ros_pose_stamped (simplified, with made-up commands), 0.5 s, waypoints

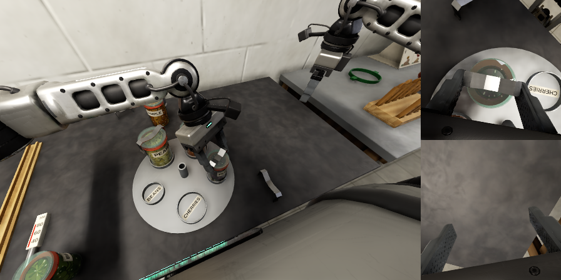R 390 -465 160, 0 0 -100, 56 -83 0, 93. L 290 -109 101, -36 -24 -90, -56 83 0, 63. Base. Head -20 52. Camera 111 -26 423, 58 -21 -78, -34 -94 0
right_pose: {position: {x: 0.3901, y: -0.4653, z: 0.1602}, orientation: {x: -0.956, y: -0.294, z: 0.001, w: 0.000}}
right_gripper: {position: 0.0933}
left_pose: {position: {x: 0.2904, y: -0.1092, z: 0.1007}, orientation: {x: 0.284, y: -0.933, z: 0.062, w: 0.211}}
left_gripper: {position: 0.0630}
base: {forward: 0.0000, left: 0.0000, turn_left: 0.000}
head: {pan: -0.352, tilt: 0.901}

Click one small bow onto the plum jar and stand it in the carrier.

right_pose: {position: {x: 0.3897, y: -0.4651, z: 0.1604}, orientation: {x: -0.956, y: -0.294, z: 0.001, w: 0.000}}
left_pose: {position: {x: 0.2905, y: -0.1093, z: 0.0898}, orientation: {x: 0.284, y: -0.933, z: 0.063, w: 0.211}}
left_gripper: {position: 0.0530}
base: {forward: -0.0001, left: 0.0000, turn_left: 0.000}
